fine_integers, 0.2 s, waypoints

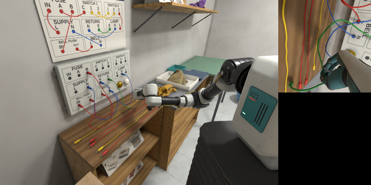R 368 -553 904, -31 -75 -59, 95 -24 -19, 0, tips 13 42 123, 20 47 117, 5 44 113, -10 40 66, -21 39 60. Base. Camera 423 307 1404, -4 -88 -47, -100 4 0
36810,-55266,90400,18816,16206,-11301,0,1336,4163,12289,1982,4720,11742,522,4435,11320,-997,4036,6614,-2103,3886,5961,0,0,0

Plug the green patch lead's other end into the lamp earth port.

37898,-53084,88387,18454,16909,-10662,0,1829,5381,11816,2006,3770,11160,482,3991,11025,-1030,4059,6623,-2061,3920,5946,11,-11,3
